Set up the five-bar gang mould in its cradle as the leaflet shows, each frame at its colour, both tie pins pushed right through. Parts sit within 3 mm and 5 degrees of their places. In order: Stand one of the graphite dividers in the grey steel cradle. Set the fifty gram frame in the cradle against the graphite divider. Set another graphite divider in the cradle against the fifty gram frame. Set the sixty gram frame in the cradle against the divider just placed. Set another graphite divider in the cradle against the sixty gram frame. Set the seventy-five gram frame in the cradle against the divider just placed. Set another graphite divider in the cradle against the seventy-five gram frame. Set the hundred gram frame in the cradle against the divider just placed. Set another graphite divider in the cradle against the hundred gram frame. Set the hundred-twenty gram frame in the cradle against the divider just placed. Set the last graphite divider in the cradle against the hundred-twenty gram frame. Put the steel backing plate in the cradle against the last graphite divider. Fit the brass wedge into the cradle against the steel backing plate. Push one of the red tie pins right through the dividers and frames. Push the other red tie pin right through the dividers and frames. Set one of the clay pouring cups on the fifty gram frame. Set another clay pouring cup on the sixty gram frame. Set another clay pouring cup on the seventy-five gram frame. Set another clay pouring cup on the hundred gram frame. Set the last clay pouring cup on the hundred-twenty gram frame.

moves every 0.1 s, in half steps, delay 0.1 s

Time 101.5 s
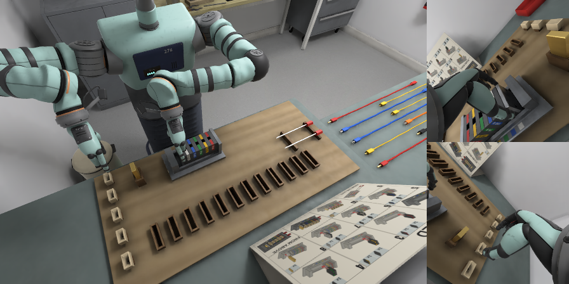C554 R427617321500600501545501411032t513509605i513570606m505537562e343574359 L471637344497600499456500590046t512500605i512420606m505463554e530595395

Rt501510499i501489499m500500498 L580458528m500500505e568490543
Rt500501500i500499500m500500501 L596482533503500501500e580512554
Rt500496500i500504500m500500501 L604498536505500502500e580520563
R504498503t499493500m500500501 L604500536505500502500m500500501e576522570
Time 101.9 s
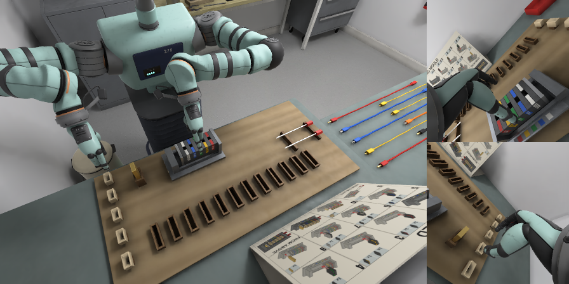C554 R427617321500600501545501411023t513515605i513564605m505537561e343574359 L486629349497600499456500590053t513505605i512416605m505464561e544591405

R514508511 L602500535505500502500e569522573
R529522519 L603500534505498502500e563520578
R544538525 L603500534505498502500e556518582
R549548527 L604500536505500502500e548518585
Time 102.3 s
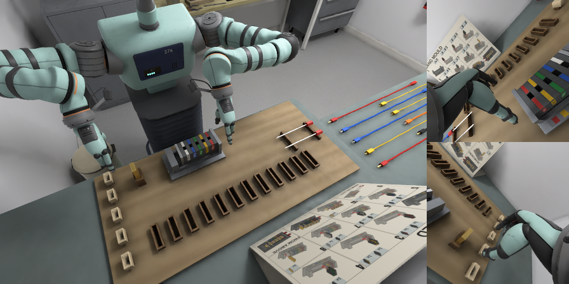C554 R431619323500600500545500411033t513508605i513571606m505537562e346574357 L509629356495600502456496590053t513505605i512416605m505464562e560596422

R537544522497498499500 L604500536505500502500
R520534513 L602500535505500502500
R506518508500500500500 L599500534
L601498533504498500500
